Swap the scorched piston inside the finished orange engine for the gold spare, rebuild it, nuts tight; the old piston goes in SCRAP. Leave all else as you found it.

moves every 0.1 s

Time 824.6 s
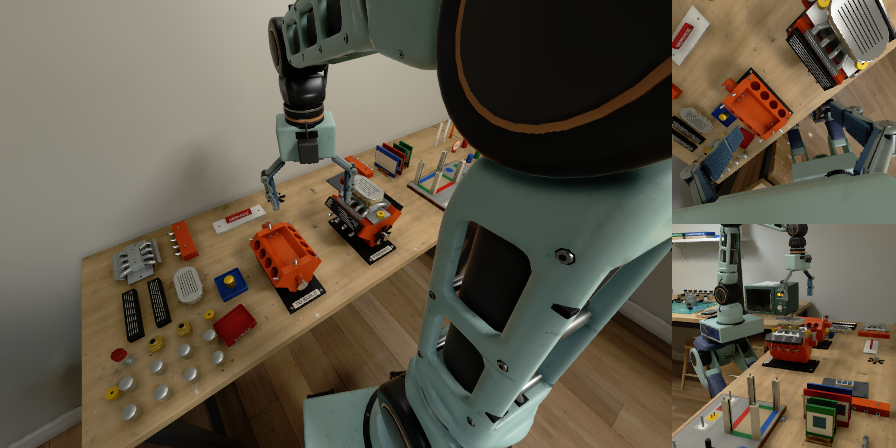C545 R487589354500600501599500516138e524503275

hold
B500499501
B500495505
B500491510
B501486514
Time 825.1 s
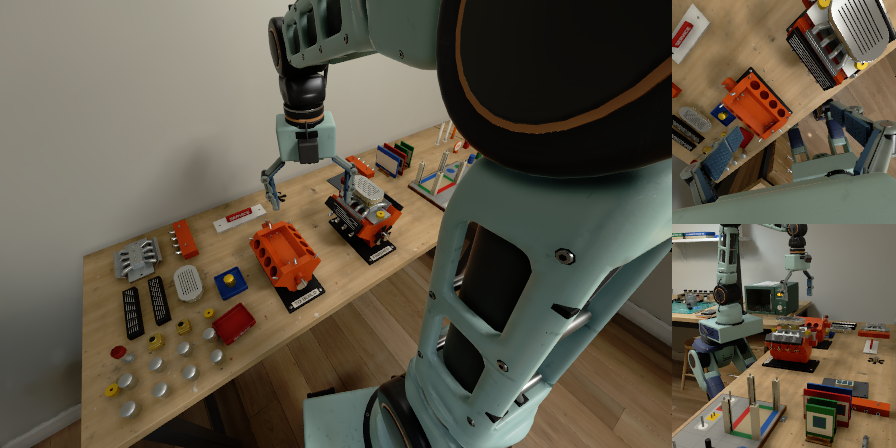C545 R487589354500600501599500516138e524503275

B501482518
B501477523
B501474526
B502471529
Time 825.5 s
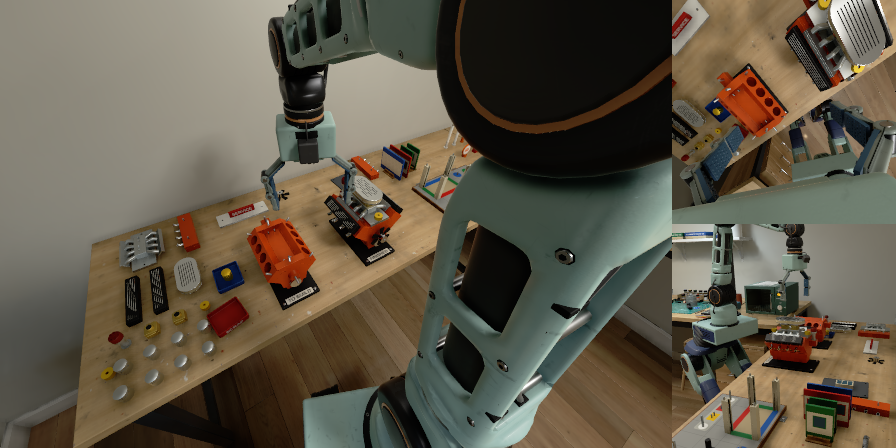C545 R487589354500600501599500516138e524503276

B502469532
B502466535
B502465536
B502464537
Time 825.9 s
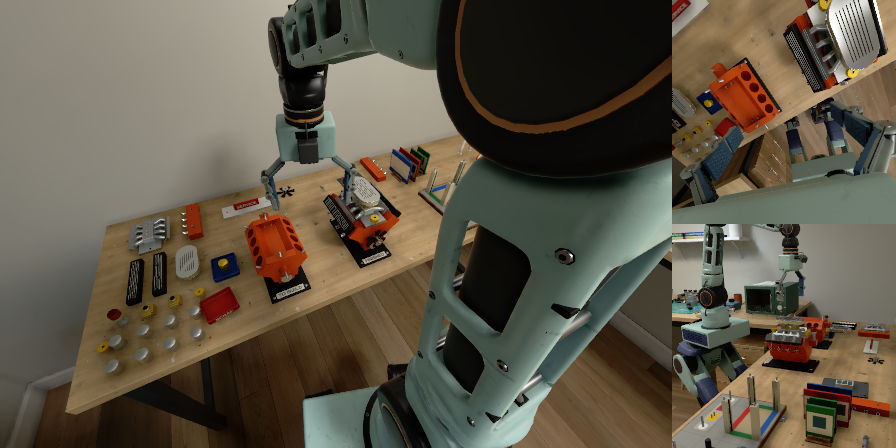C545 R487589354500600501599500516138e524503276

B502463538
B502463538
B502464537
B502465536
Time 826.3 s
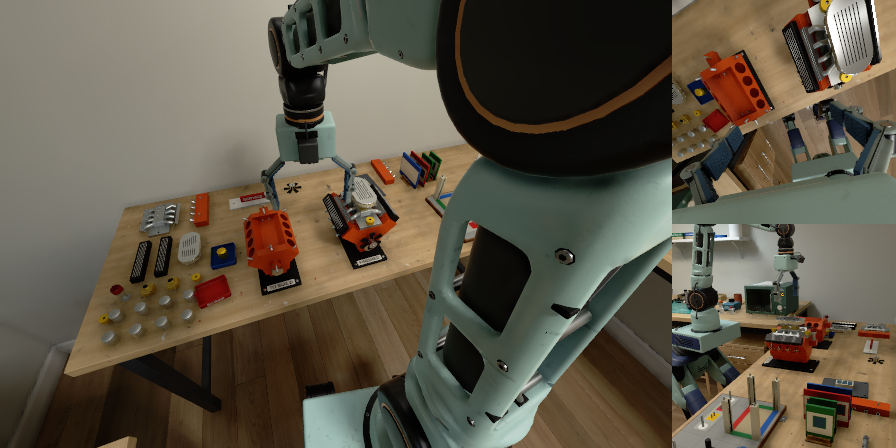C545 R487589354500600501599500516138e524503276

B502467534
B502469531
B502472528
B502475525
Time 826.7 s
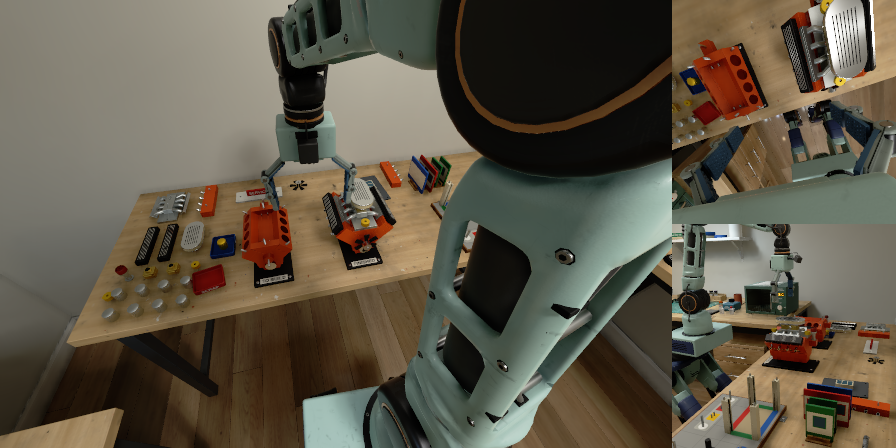C545 R487589354500600501599500516138e524503276

B501479522
B500483517
B500487513
B500492509
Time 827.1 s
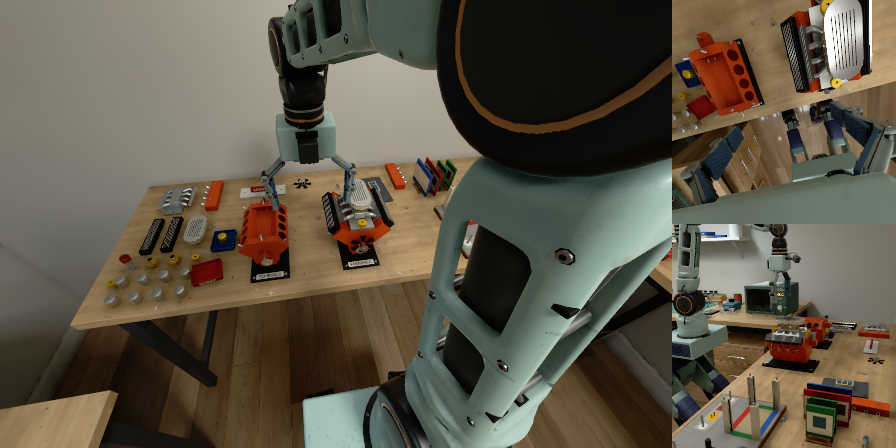C545 R487589354500600501599500516138e523503276

hold
hold
hold
hold
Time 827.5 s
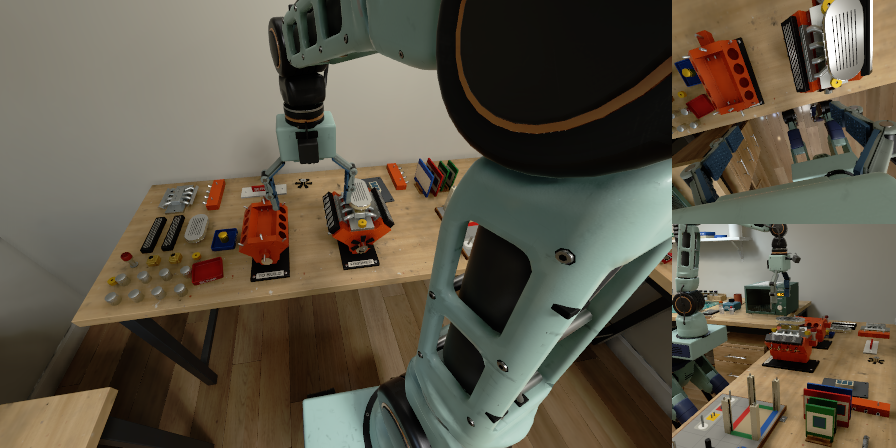C545 R487589354500600501599500516138e524503275

R505495505500500500477
R512490512499500500460
R524486525499500500460
R534485537500500500460
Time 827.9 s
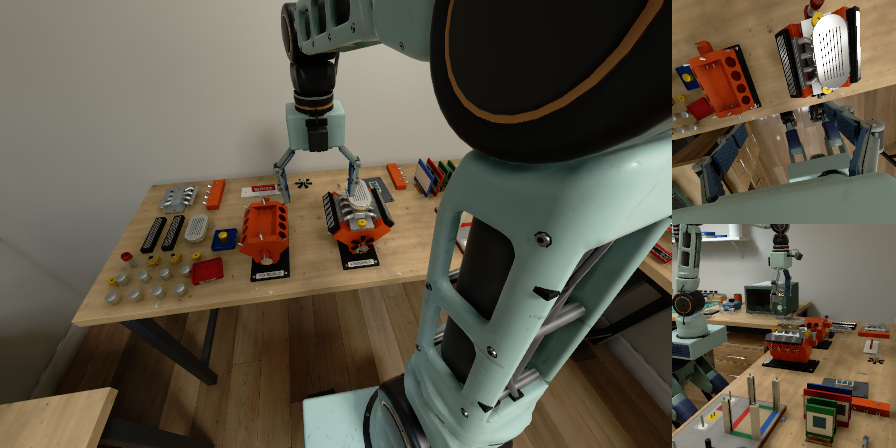C545 R493585360500600500599500516119e524503279

R540485543500500500460
R542487544500500500465
R533495535
R523501523
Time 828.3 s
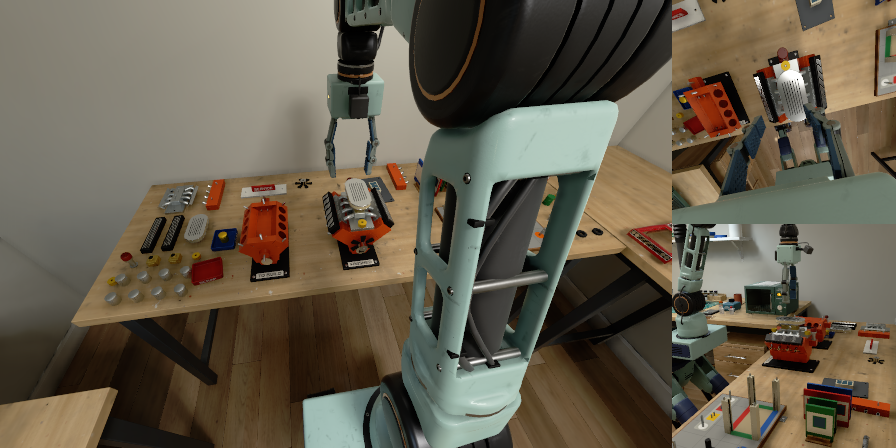C545 R509580377499600499599501516070e524507291

R511503511
R503503503
hold
hold
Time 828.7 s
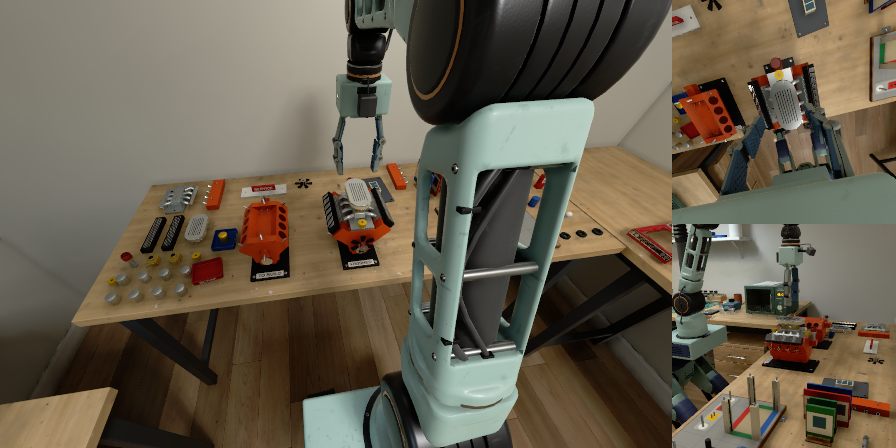C545 R512581381500600500599500516070e524508294

hold
R500500500
R501502499
R503511498
R504520498
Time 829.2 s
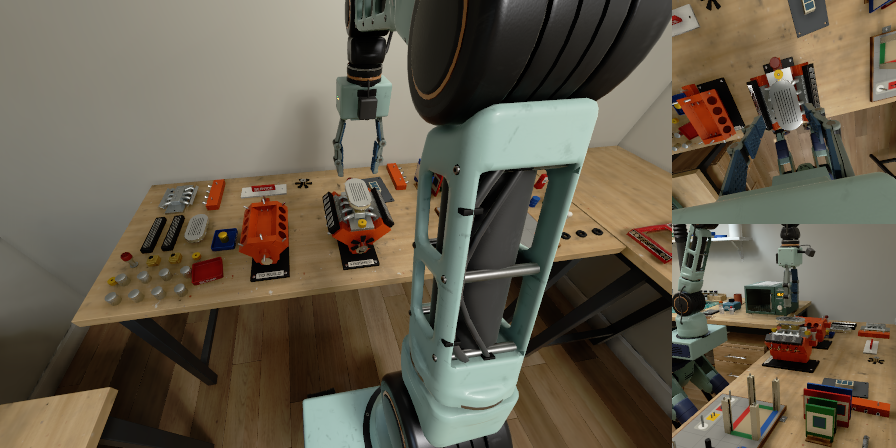C545 R513583380500600500599500516070e524507293

R504524498
R503521499
R501513499
R500506500
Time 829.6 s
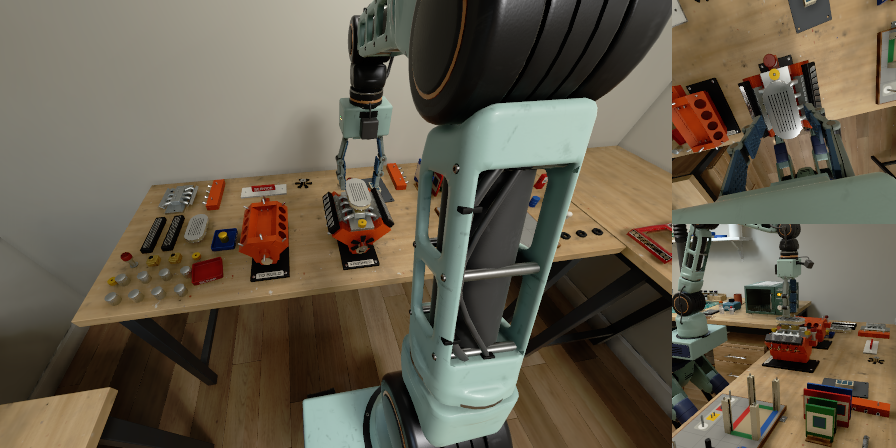C545 R514592380500600500599500516070e524508294

hold
R500501500
hold
hold
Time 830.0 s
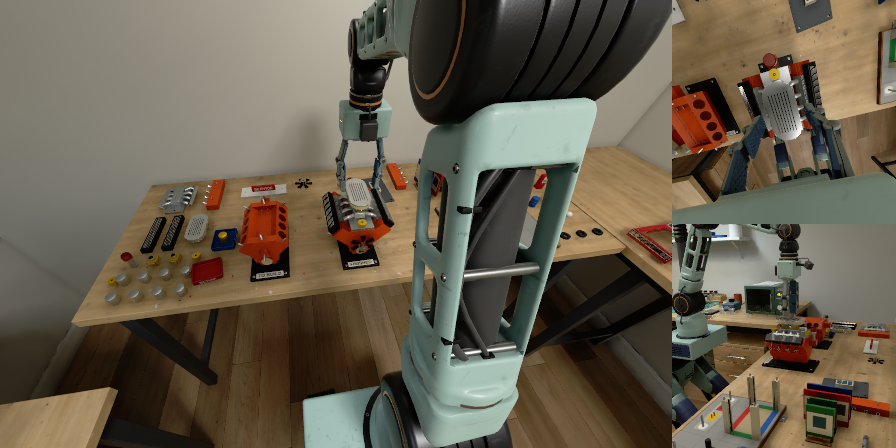C545 R514593380500600500599500516070e524508294

R499503500
R499507499
R499511499
R500513500
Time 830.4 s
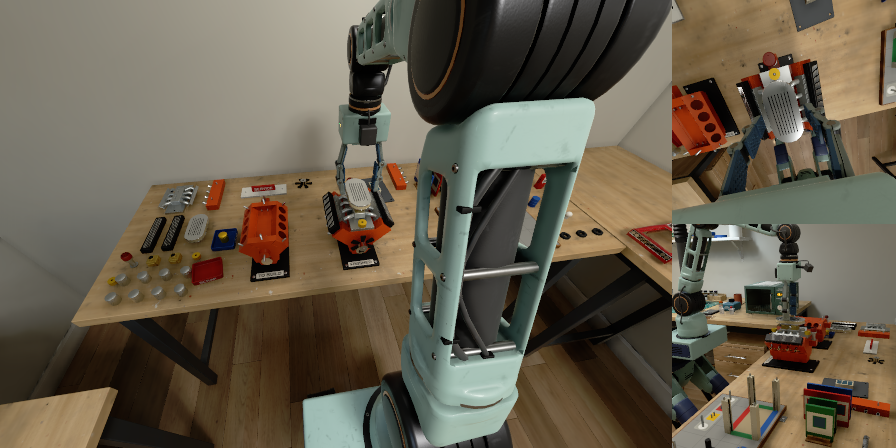C545 R514596379500600500599500516070e524508294

R500513500
R500510500
R500505500
hold
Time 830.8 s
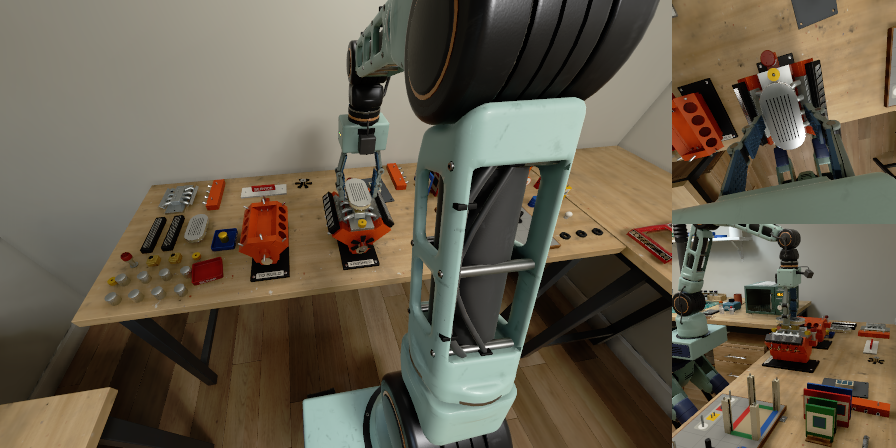C545 R514600379500600500599500516070e524508295

hold
R500500500500500500482
hold
hold
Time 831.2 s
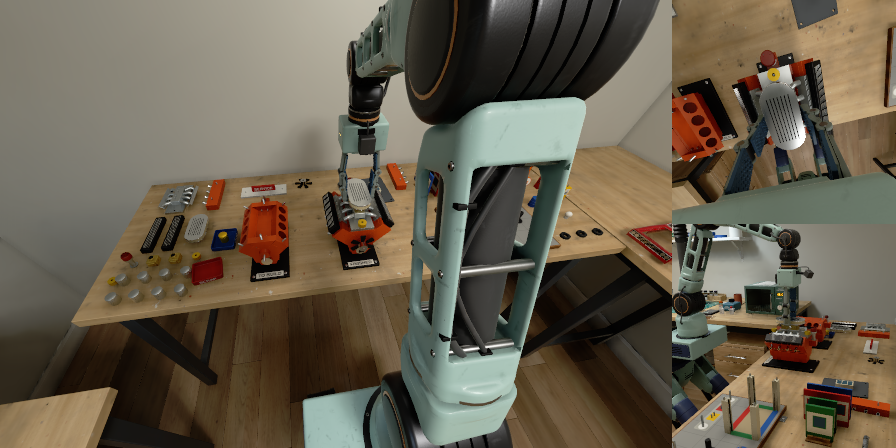C545 R514600379500600500599500516055e524508295

hold
hold
hold
R500493500
R501485501
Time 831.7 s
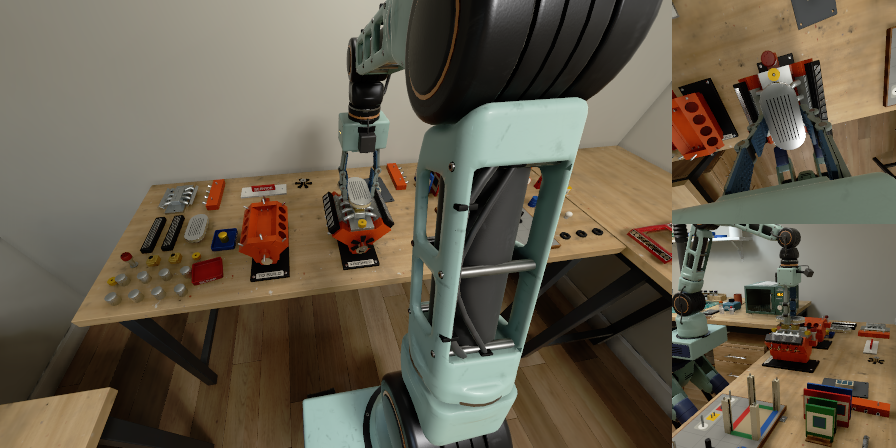C545 R514598379500600500599500516055e524508295

R508482505
R516484511
R530496521
R541510530
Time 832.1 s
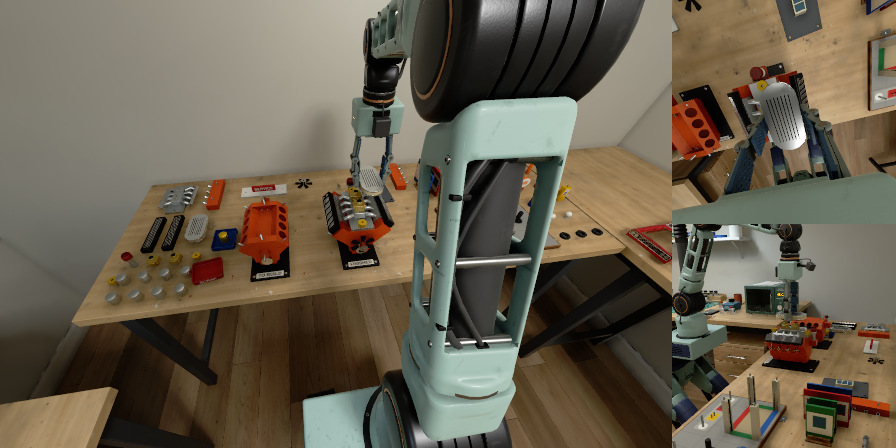C545 R523594386500600500599500516055e525509298

R548521535
R550525535
R549529534
R548533533
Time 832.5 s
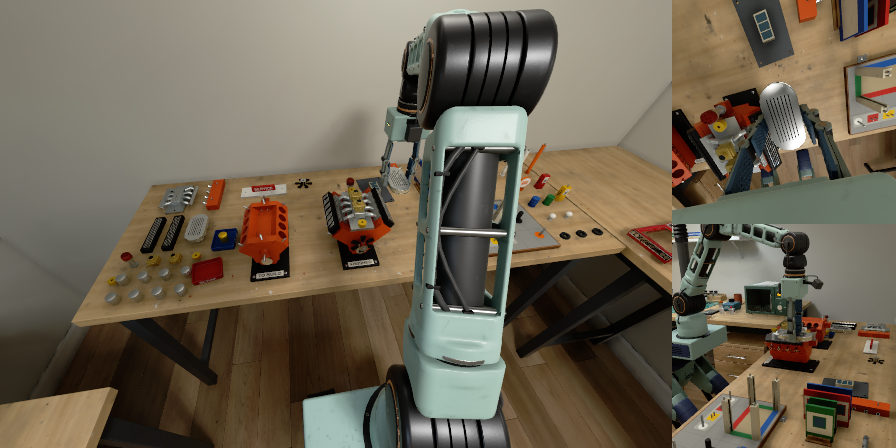C545 R545606401500600499599501516055e531519315

R544537531
R542542530
R536549526
R529553521
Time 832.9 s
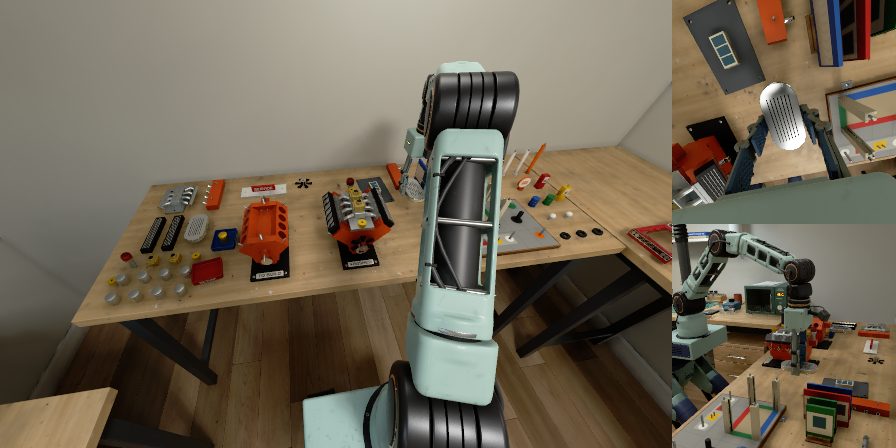C545 R562625413500600499599500516055e540533330

R518548513
R508539507
R501524503
R499515500
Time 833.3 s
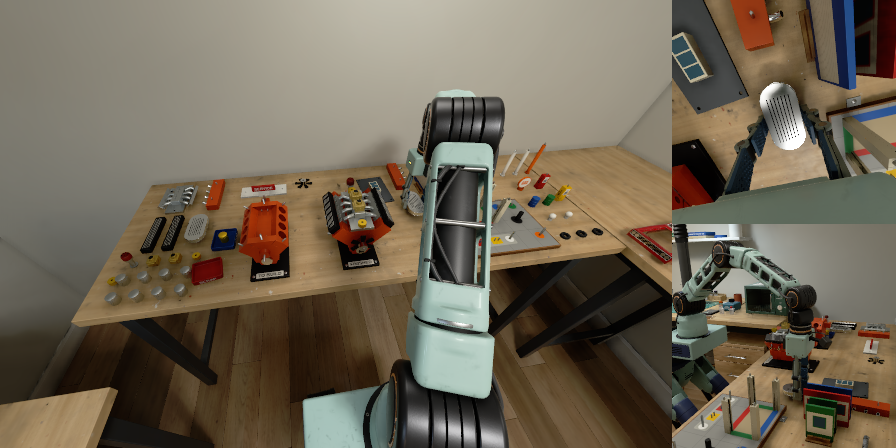C545 R566640416500600500599500516055e543542336

R499509499
R499507500
hold
R500502500
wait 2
R500500500
hold
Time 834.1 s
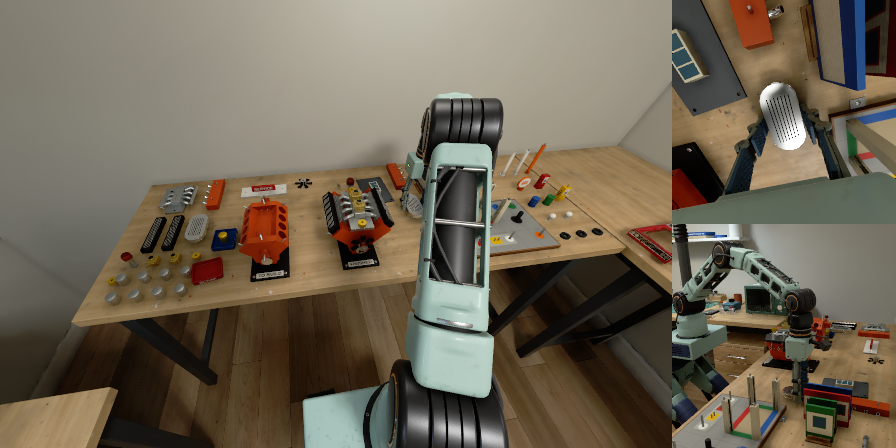C545 R566642416500600500599500516055e543543336

hold
hold
R500500500500500500515
hold
hold
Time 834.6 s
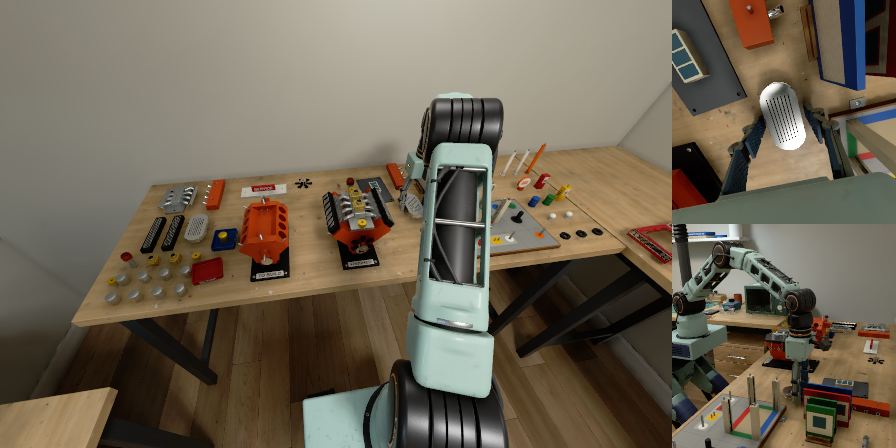C545 R566642416500600500599500516070e543543336

hold
R500496500
R500486500
R499474500500500500493
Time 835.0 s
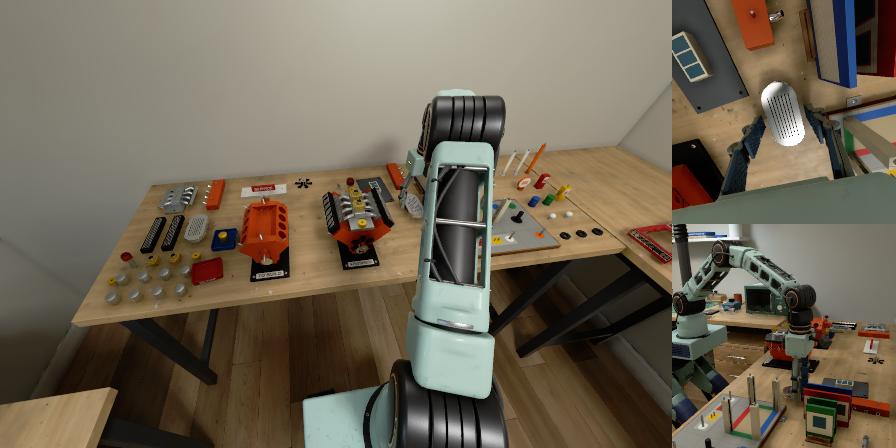C545 R566638416500600500599500516070e543542336

R496463500
R489454498500500500486
R478447495
R466447492500500500494
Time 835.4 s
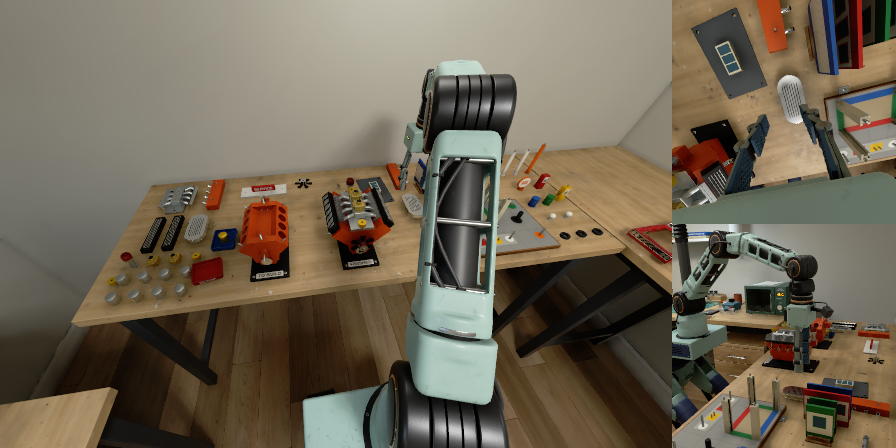C545 R558616415500600501599500516054e540534331

R455454489
R446464486499500500492
R439471485
R438478485499500500492
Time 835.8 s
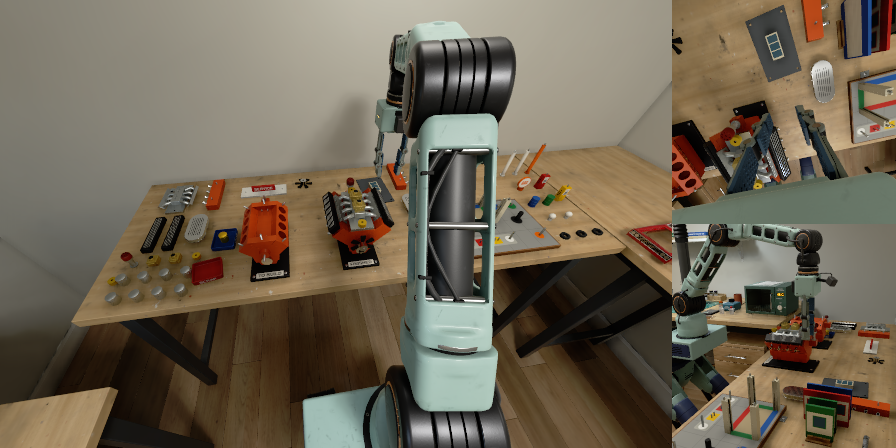C545 R534601408501600501599499516041e530524322

R438485485
R443491486
R455498489
R472503493
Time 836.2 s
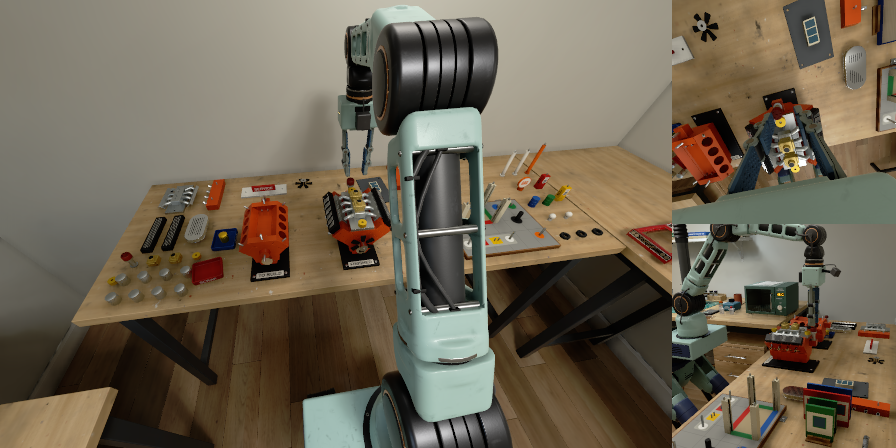C545 R512598403501600500599499516036e521520316

R487505497
R497504499
R500502500
hold
hold
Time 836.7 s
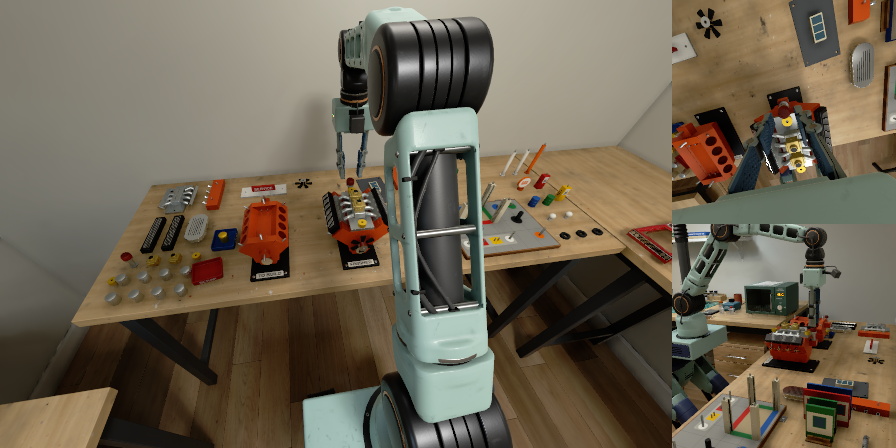C545 R510599402500600500599500516036e520520316

R500506500
R500512499
R500515499
R500513499
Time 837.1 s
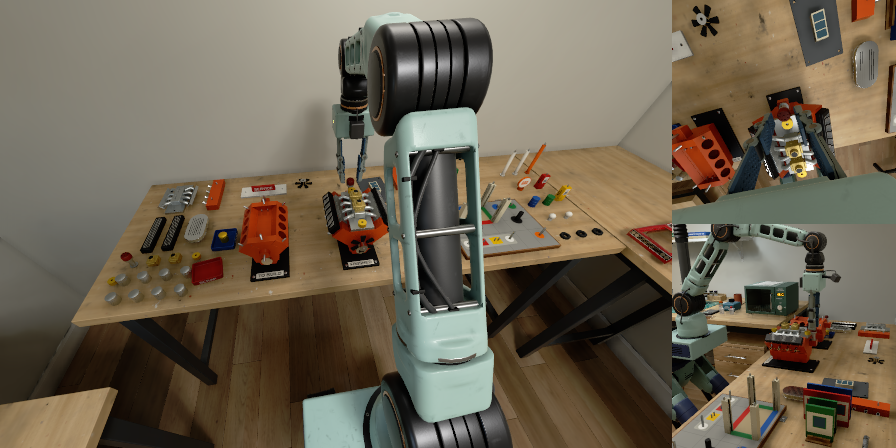C545 R510604402500600500599500516036e520520316

R500508500
hold
hold
R500500500500500500483
hold
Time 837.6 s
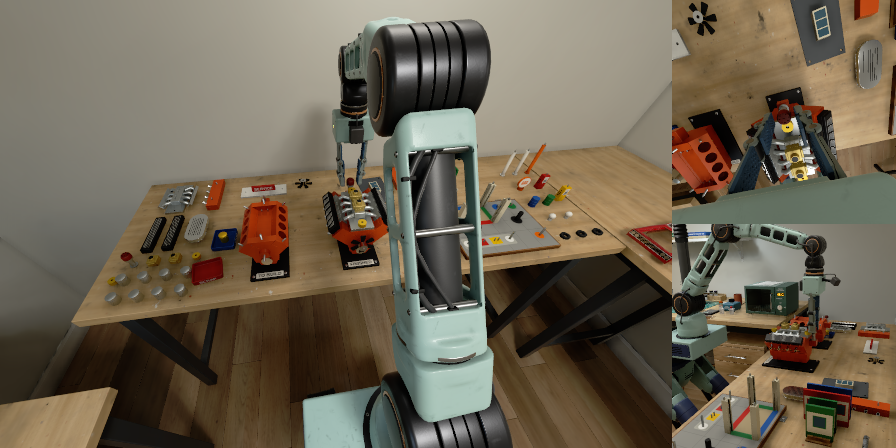C545 R510606402500600500599500516036e520520316

hold
hold
hold
hold
R500496500
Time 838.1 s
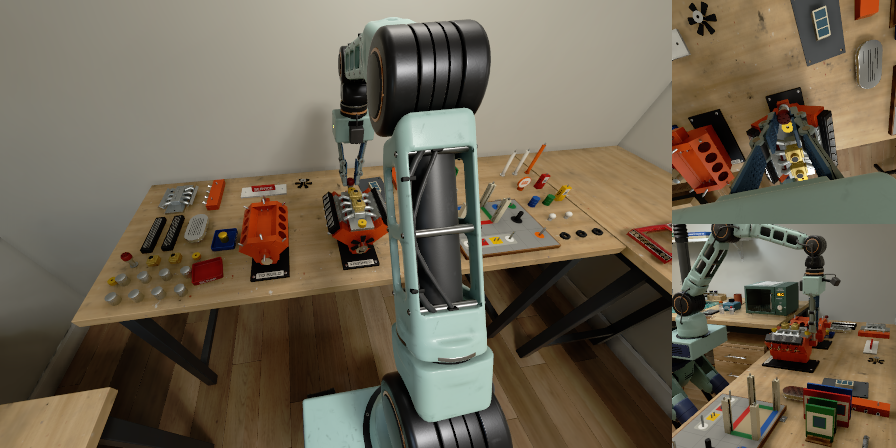C545 R510606402500600500599500516022e520520316

R500490500
R500484500
R501480501
R501477504
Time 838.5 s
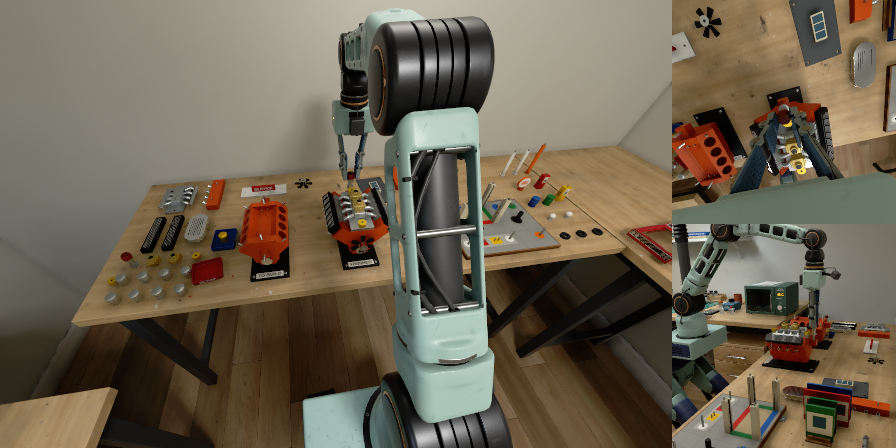C545 R510600402500600500599500516022e520520316

R502478508
R504493516
R506513524
R506536525
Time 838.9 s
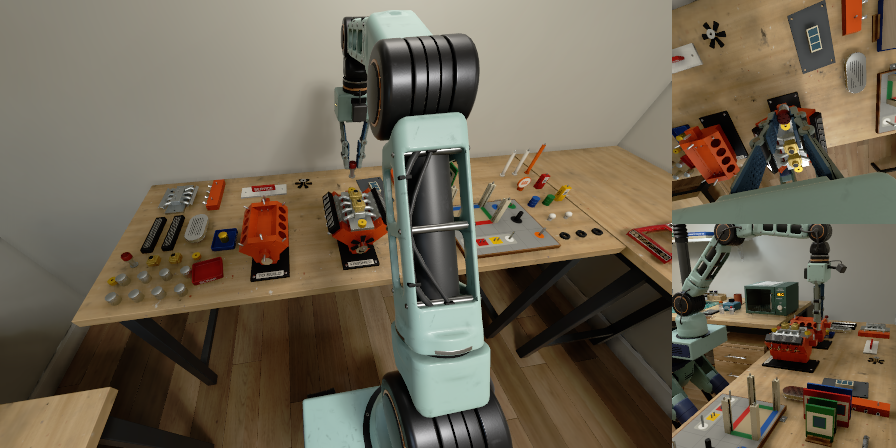C545 R512596409500600500599500516022e520525322

R505551521
R503559512
R501560504
R500551500
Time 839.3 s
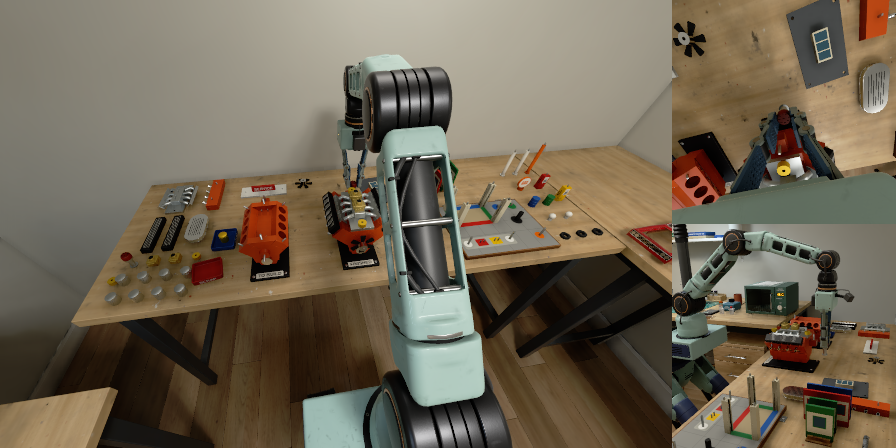C545 R513621415500600499599500516022e520533330

R500537500
R500524500
R500515499
R500509499
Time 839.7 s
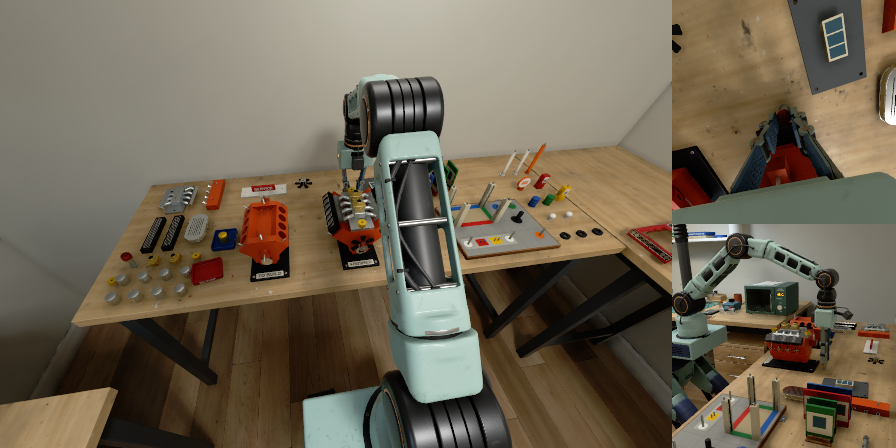C545 R513633415500600500599500516022e520536332

R500506500
R500504500
hold
hold
R500500500
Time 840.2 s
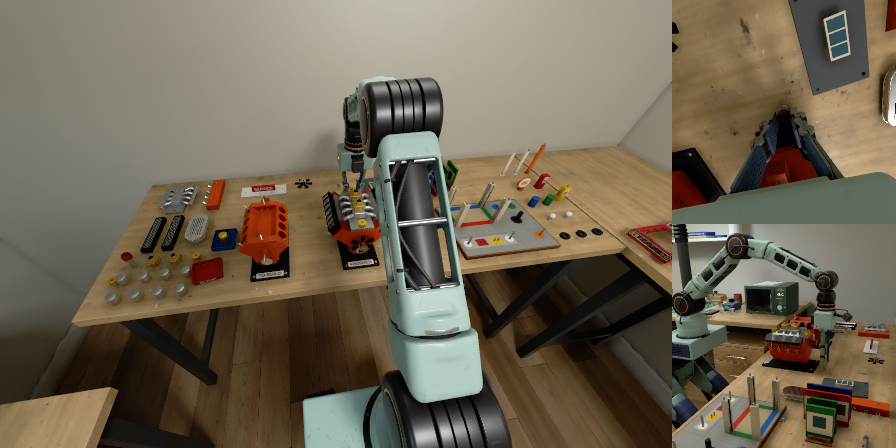C545 R513634415500600500599500516022e520536332

hold
hold
hold
R500500500500500500514
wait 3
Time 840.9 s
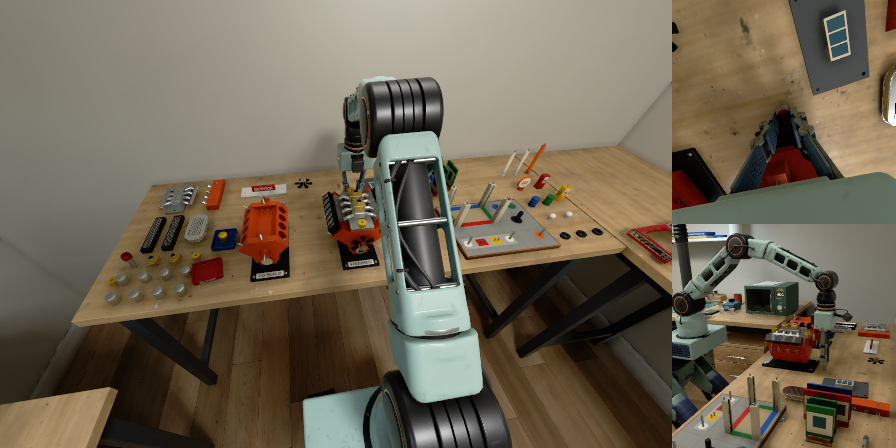C545 R513634415500600500599500516022e520536332

hold
hold
R500497501
R500488500
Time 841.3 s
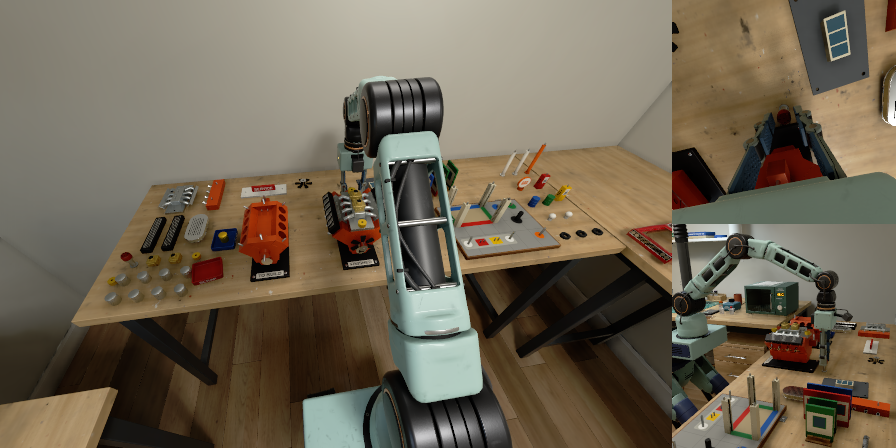C545 R513634415500600500599500516036e520536332

R500479500500504500500
R500472500500512500500
R500470500500522500497
R499470500500534500500
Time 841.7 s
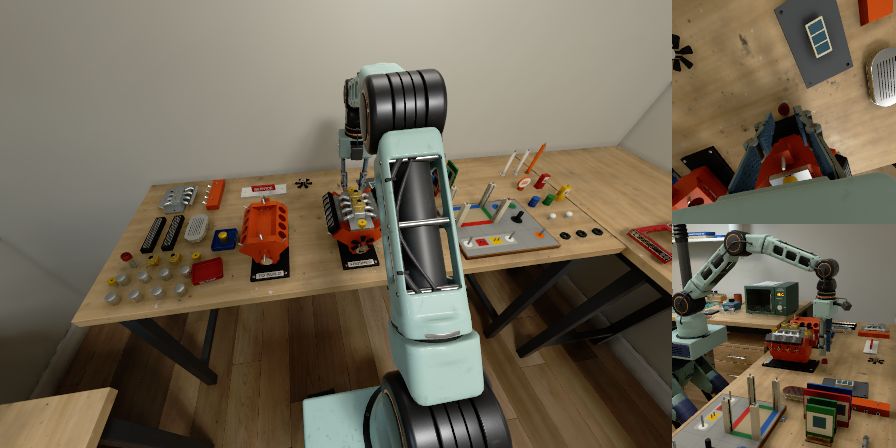C545 R513623415500600500600500497034e519533329

R500473501500542500500
R500476501500546500500
R500478500500548499500
R500480499499548499500
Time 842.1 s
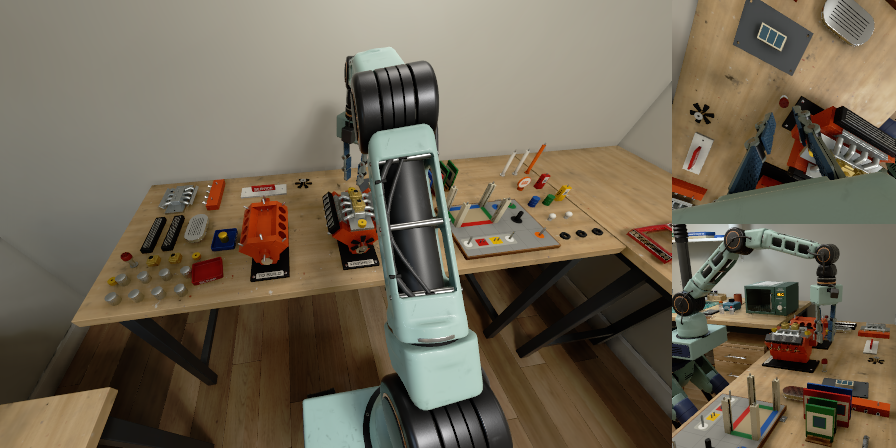C545 R513612415500600501576500436033e516531328

R500480498499548500497
R500481497500548500500
R499482494500549499497
R498483491500548499500
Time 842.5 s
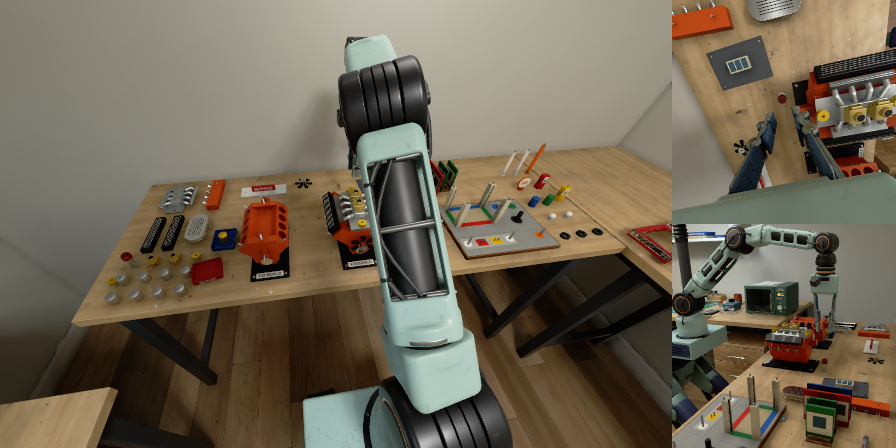C545 R513603413500600500513500401030e513530326

R499485488500547500500
R499489483500547500500
R498494479500547500500
R497500475500544499497
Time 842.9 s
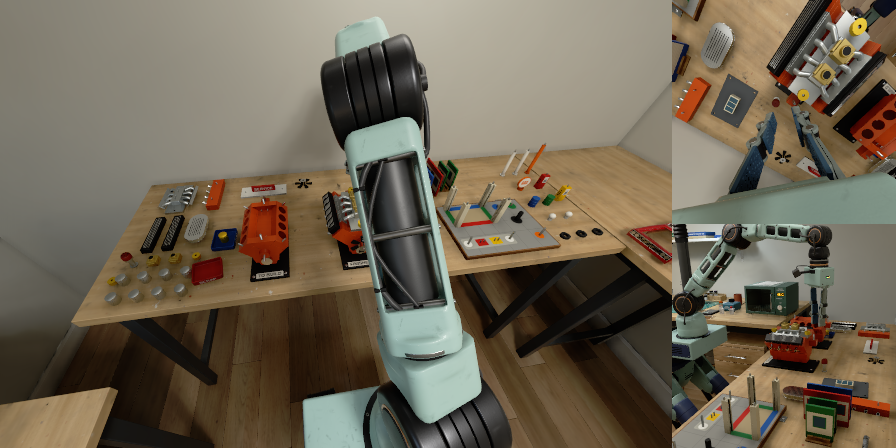C545 R512598406500600501444500417029e509524318

R497505474499538499500
R497511478499526500500
R499513485500514500500
R500509493500506500500
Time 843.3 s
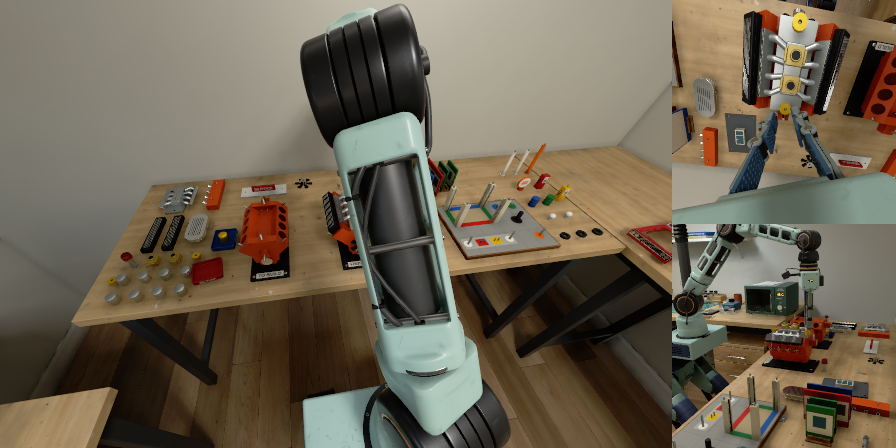C545 R511602397500600501415500447027e506519310

R500504498
hold
hold
hold
